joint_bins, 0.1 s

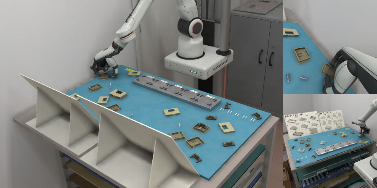R joints 16 13 124 -73 39 95, 542 -240 11, 2 -2 -100, 36 -93 3, 29, tips 23 31 156, 23 102 158, 9 62 106, -14 57 94, -30 56 85. Torso joints 427. Base. Camera 1700 1137 904, -63 -60 -50, -66 75 -7

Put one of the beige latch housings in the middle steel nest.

128 128 128 128 128 128 36 128 129 129 128 128 128 128 128 128 128 128 128 128 128 128 128 128 128 128
